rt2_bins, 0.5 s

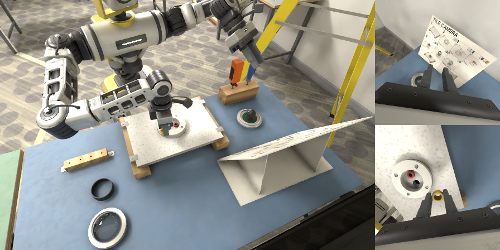R 391 -27 137, 1 -1 -100, 95 -31 1, 28. L 453 305 341, 72 27 -64, 34 -94 -1, 24. Base. Camera 814 -197 705, -54 34 -77, 53 85 1

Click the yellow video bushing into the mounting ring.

0 85 155 114 127 128 155 255 128 128 128 128 128 128 199 128 128 128
